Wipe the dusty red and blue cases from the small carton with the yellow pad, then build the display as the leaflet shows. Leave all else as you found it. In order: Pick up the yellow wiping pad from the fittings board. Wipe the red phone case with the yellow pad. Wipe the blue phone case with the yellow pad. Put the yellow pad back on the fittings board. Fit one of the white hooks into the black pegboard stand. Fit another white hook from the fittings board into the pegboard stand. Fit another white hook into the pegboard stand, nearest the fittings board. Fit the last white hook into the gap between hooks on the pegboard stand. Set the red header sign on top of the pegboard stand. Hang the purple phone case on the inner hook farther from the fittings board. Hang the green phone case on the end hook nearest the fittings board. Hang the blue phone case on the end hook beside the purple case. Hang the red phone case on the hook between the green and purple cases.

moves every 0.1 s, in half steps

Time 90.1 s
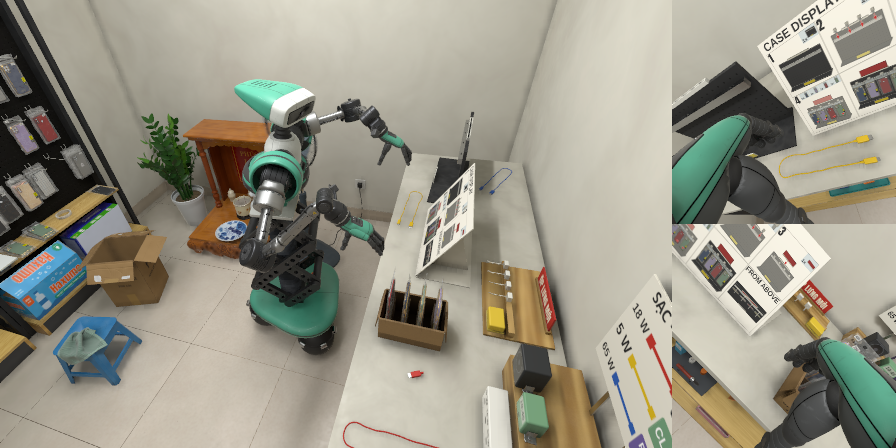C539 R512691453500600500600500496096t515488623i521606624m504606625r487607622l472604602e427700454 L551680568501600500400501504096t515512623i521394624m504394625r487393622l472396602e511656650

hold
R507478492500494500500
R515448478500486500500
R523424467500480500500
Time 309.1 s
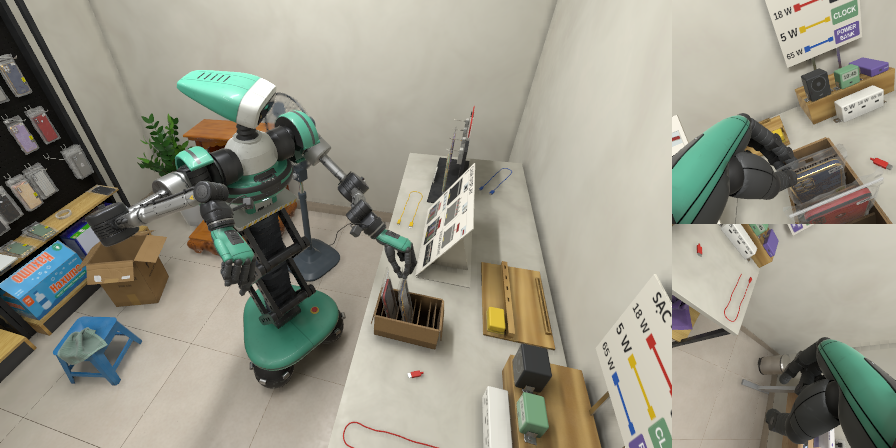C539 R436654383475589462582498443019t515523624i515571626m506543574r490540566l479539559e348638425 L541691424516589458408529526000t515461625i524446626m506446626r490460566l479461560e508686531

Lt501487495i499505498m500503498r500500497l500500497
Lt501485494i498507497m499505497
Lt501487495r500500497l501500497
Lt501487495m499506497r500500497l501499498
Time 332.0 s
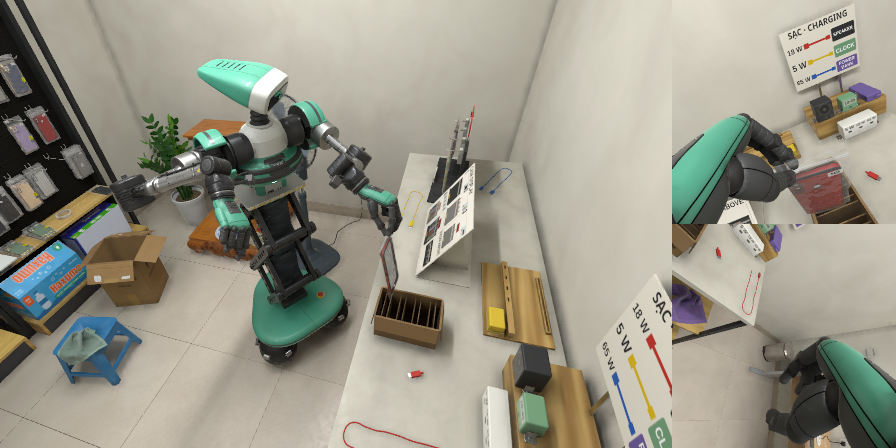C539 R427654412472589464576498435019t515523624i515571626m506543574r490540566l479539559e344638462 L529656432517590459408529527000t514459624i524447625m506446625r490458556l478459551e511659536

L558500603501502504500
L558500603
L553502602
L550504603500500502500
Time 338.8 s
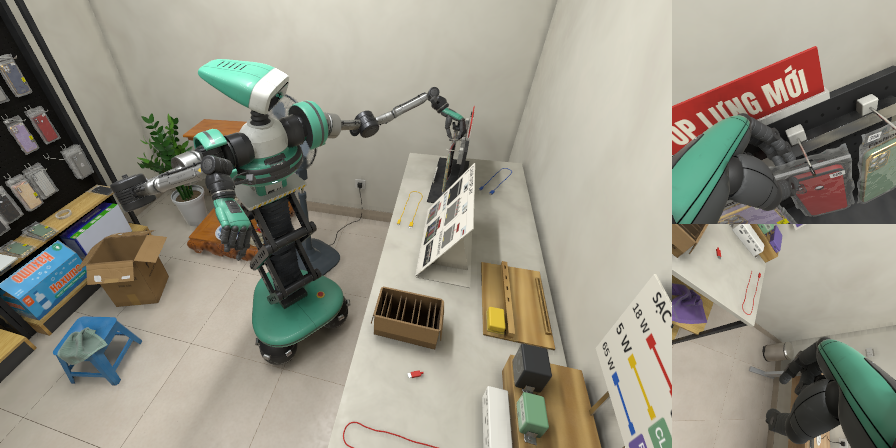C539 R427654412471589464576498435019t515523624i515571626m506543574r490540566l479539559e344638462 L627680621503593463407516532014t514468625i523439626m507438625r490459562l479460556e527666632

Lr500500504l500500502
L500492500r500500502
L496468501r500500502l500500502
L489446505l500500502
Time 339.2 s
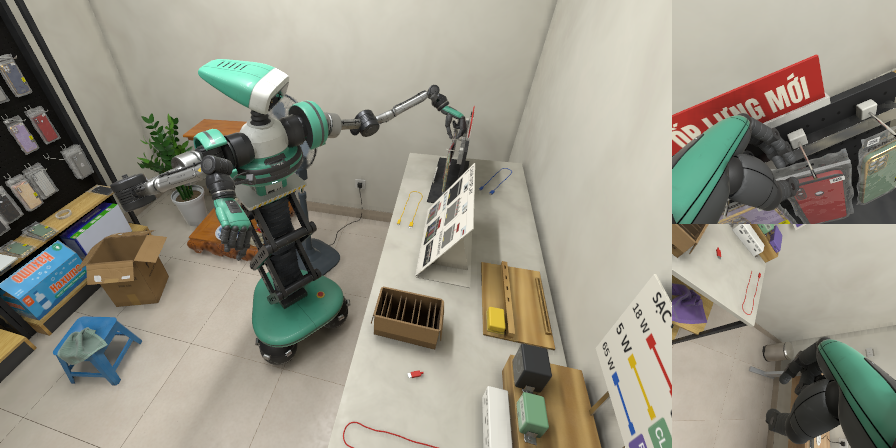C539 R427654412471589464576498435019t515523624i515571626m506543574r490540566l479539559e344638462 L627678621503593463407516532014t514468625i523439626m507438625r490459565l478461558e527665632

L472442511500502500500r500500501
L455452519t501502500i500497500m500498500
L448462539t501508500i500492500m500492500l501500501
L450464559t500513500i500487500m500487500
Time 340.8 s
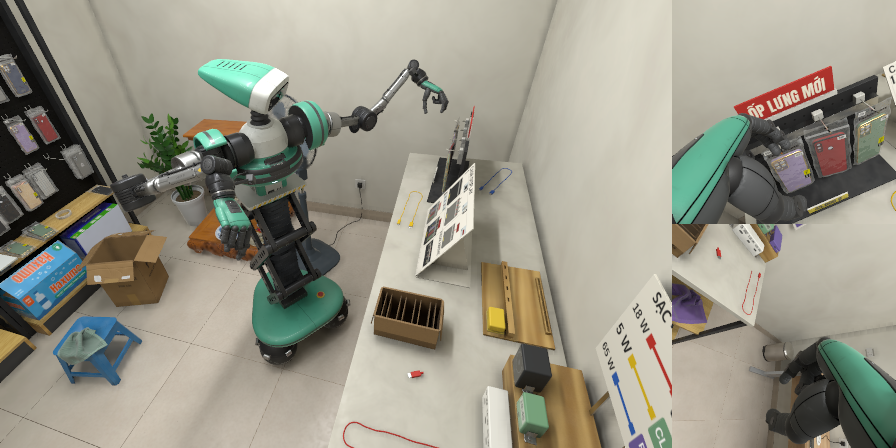C539 R427654412471589464576498435019t515523624i515571626m506543574r490540566l479539559e344638462 L606658647503593462407516533057t515489625i524417626m507417625r490459566l479461560e524661638

hold
hold
hold
hold
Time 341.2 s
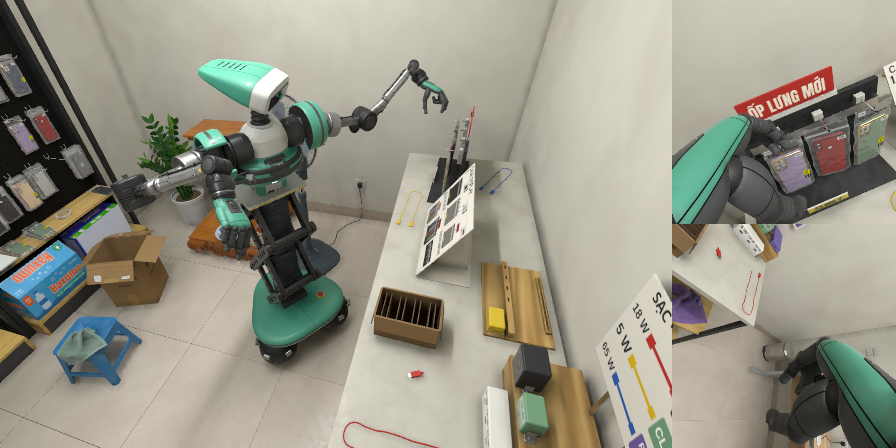C539 R427654412471589464576498435019t515523624i515571626m506543574r490540566l479539559e344638462 L606658647503593462407516533057t515489625i524417626m507417625r490459566l479461560e524661638

hold
hold
hold
hold
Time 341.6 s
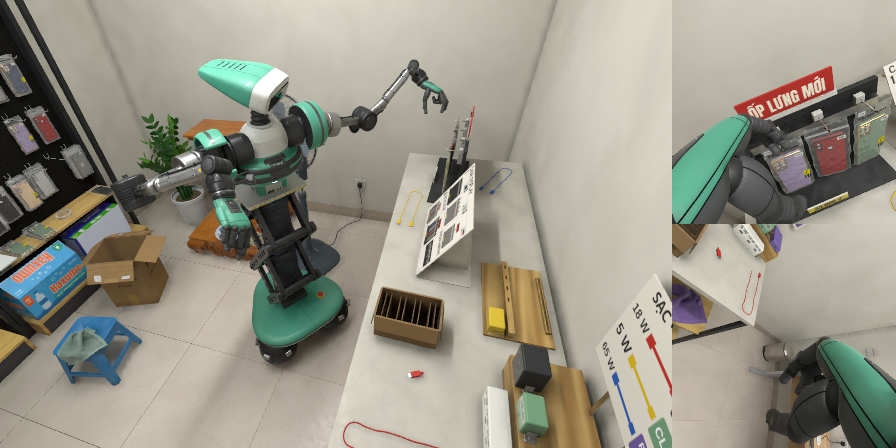C539 R427654412471589464576498435019t515523624i515571626m506543574r490540566l479539559e344638462 L606658647503593462407516533057t515489625i524417626m507417625r490459566l479461560e524661638

hold
hold
hold
hold
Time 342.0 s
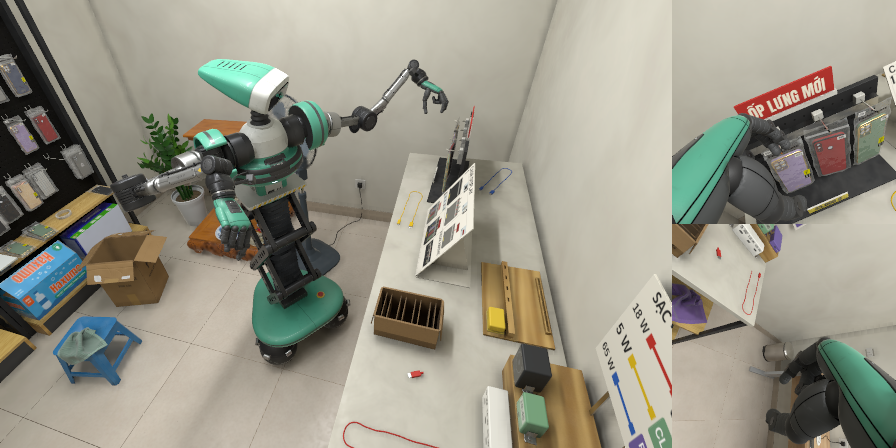C539 R427654412471589464576498435019t515523624i515571626m506543574r490540566l479539559e344638462 L606658647503593462407516533057t515489625i524417626m507417625r490459566l479461560e524661638

hold
hold
hold
hold
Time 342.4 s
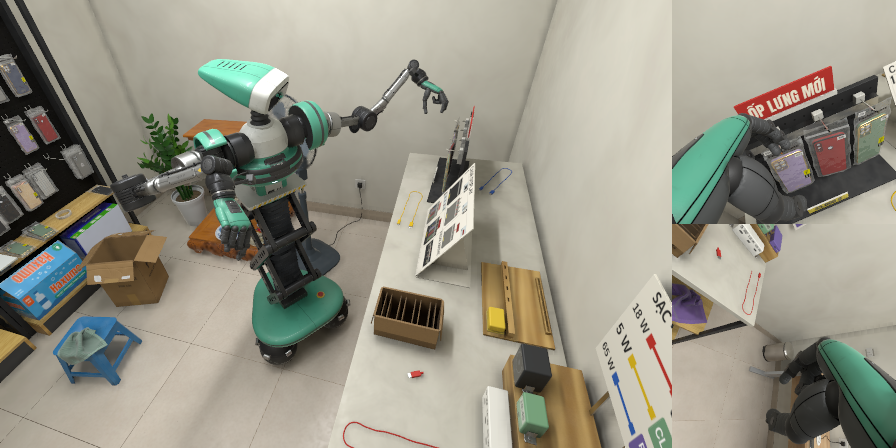C539 R427654412471589464576498435019t515523624i515571626m506543574r490540566l479539559e344638462 L606658647503593462407516533057t515489625i524417626m507417625r490459566l479461560e524661638

hold
hold
hold
hold
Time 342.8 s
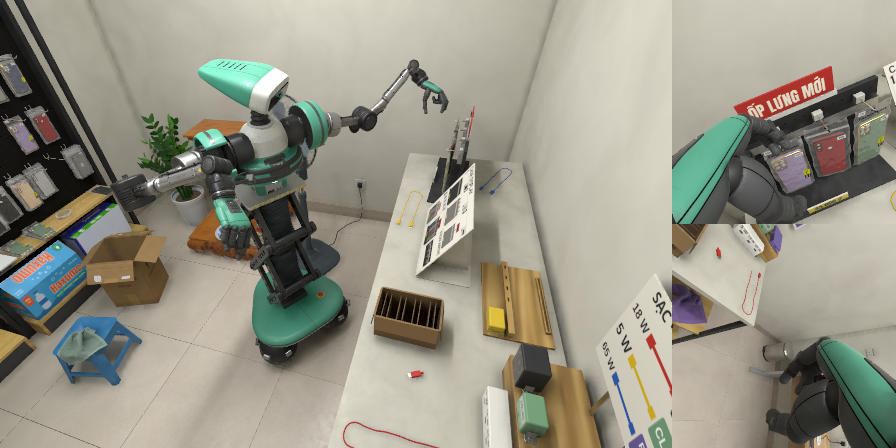C539 R427654412471589464576498435019t515523624i515571626m506543574r490540566l479539559e344638462 L606658647503593462407516533057t515489625i524417626m507417625r490459566l479461560e524661638

done
